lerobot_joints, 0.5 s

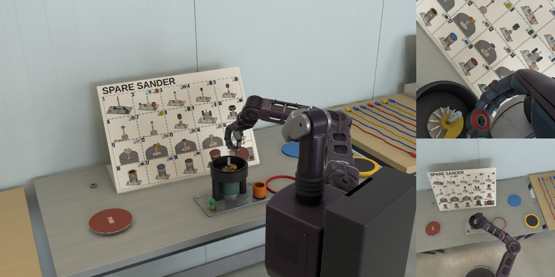R joints 111 60 -101 90 76 -69 43, 572 -319 207, 0 0 -100, 98 -18 0, 23, tips 13 20 104, 20 55 105, 6 56 105, -8 35 47, -18 35 43. Torso joints 596. Base. Camera -482 813 952, 66 -63 -42, -70 -71 -4
{"j1.pos": 111.0, "j2.pos": 60.0, "j3.pos": -101.0, "j4.pos": 90.3, "j5.pos": 75.7, "j6.pos": -69.2, "j7.pos": 43.2, "grip.pos": 29, "thumb_x.pos": 13.2, "thumb_y.pos": 19.7, "thumb_z.pos": 104.4, "index_x.pos": 20.1, "index_y.pos": 55.1, "index_z.pos": 105.1, "middle_x.pos": 5.7, "middle_y.pos": 56.5, "middle_z.pos": 105.0, "ring_x.pos": -8.1, "ring_y.pos": 35.2, "ring_z.pos": 47.0, "little_x.pos": -18.3, "little_y.pos": 34.9, "little_z.pos": 42.8, "t1.pos": 596.4, "forward.pos": 0.0, "left.pos": 0.0, "turn_left.pos": 0.0}

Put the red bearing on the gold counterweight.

{"j1.pos": 111.0, "j2.pos": 60.0, "j3.pos": -101.0, "j4.pos": 90.3, "j5.pos": 75.7, "j6.pos": -69.2, "j7.pos": 43.1, "grip.pos": 11, "thumb_x.pos": 13.9, "thumb_y.pos": 33.4, "thumb_z.pos": 100.8, "index_x.pos": 19.0, "index_y.pos": 48.3, "index_z.pos": 103.2, "middle_x.pos": 5.2, "middle_y.pos": 49.4, "middle_z.pos": 102.9, "ring_x.pos": -8.2, "ring_y.pos": 34.9, "ring_z.pos": 47.2, "little_x.pos": -18.0, "little_y.pos": 34.9, "little_z.pos": 42.8, "t1.pos": 596.5, "forward.pos": -5.5, "left.pos": -0.7, "turn_left.pos": -0.5}
